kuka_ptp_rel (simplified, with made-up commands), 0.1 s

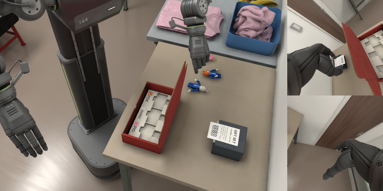R joints 16 121 -27 128 87 -33 38, 413 -390 1166, 0 0 -100, 100 0 0, 81, tips 13 -10 103, 18 89 104, 3 90 105, -11 90 102, -24 88 86. L joints 98 65 -112 133 -129 51 -139, 446 177 1070, 11 12 -99, -79 62 -1, 22, tips 13 -15 104, 13 -63 105, 6 -36 62, -8 -34 55, -18 -33 50. Torso joints 841. Base. Camera 854 -392 1760, -48 39 -79, 63 77 0

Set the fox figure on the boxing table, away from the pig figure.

L: PTP_REL {A1 -2.03, A2 1.54, A3 -0.20, A4 -0.54, A5 -3.45, A6 1.78, A7 4.64}
